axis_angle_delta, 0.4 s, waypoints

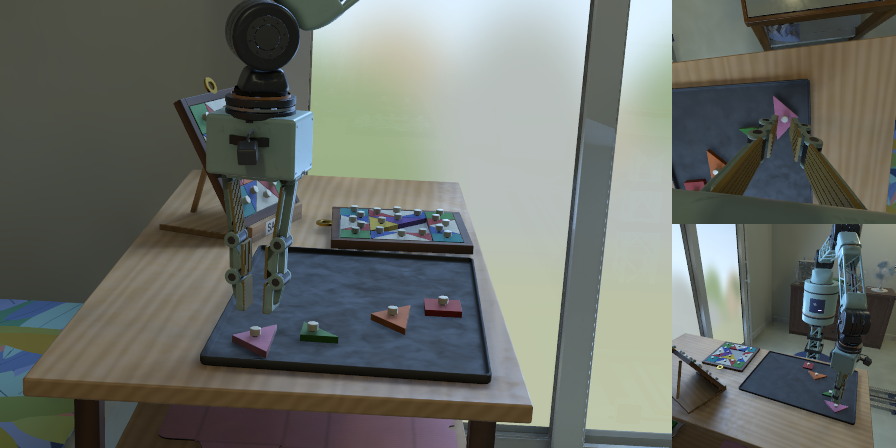R 1017 262 836, -1 -1 -100, 97 -23 -1, 25. Camera 863 1669 1293, 4 -97 -25, -100 -5 4

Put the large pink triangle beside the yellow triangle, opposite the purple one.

position: 0.2 0.2 -3.6; rotation: 0.82 -0.58 0.02 0.6
